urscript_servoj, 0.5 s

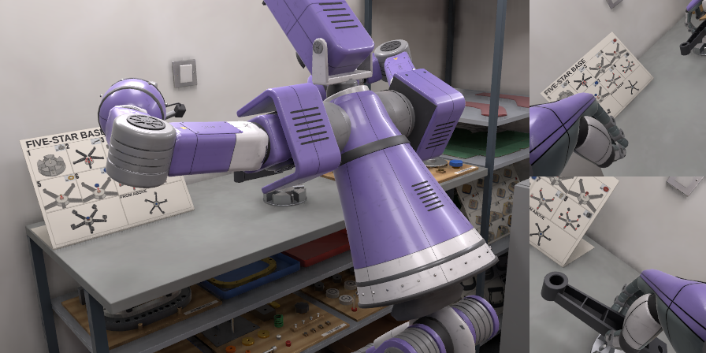R joints 144 44 -122 116 -118 53 -100, 540 -116 127, -1 6 -100, 99 10 0, 24, tips 15 28 124, 23 67 125, 6 68 125, -10 42 56. L joints 92 107 -48 133 95 -61 19, 380 339 222, 0 0 -100, -97 24 0, 0, tips 14 -41 123, 22 -50 125, 4 -50 125, -13 -51 122. Torso joints 388. Base. Camera -764 842 582, 77 -56 -29, -60 -80 -4
servoj([2.5131, 0.7607, -2.1302, 2.0249, -2.0602, 0.9272, -1.7448]) # right
rq_move(190) # right
set_thumb([0.015, 0.028, 0.124]) # right
set_index([0.023, 0.067, 0.125]) # right
set_middle([0.006, 0.068, 0.125]) # right
set_ring([-0.010, 0.042, 0.056]) # right
servoj([1.6114, 1.8599, -0.8373, 2.3276, 1.6567, -1.0623, 0.3326]) # left
rq_move(255) # left
set_thumb([0.014, -0.041, 0.123]) # left
set_index([0.022, -0.050, 0.125]) # left
set_middle([0.004, -0.050, 0.125]) # left
set_ring([-0.013, -0.051, 0.122]) # left
set_torso([0.388])
set_base([0.000, 0.000, 0.0000])

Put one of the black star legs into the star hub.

servoj([2.5140, 0.7631, -2.1301, 2.0263, -2.0601, 0.9265, -1.7456]) # right
rq_move(230) # right
set_thumb([0.018, 0.057, 0.113]) # right
set_index([0.022, 0.052, 0.120]) # right
set_middle([0.006, 0.053, 0.119]) # right
set_ring([-0.010, 0.042, 0.057]) # right
servoj([1.6115, 1.8595, -0.8359, 2.3293, 1.6558, -1.0637, 0.3349]) # left
set_thumb([0.015, -0.043, 0.123]) # left
set_index([0.021, -0.048, 0.124]) # left
set_middle([0.004, -0.049, 0.124]) # left
set_base([-0.003, 0.042, 0.0208])
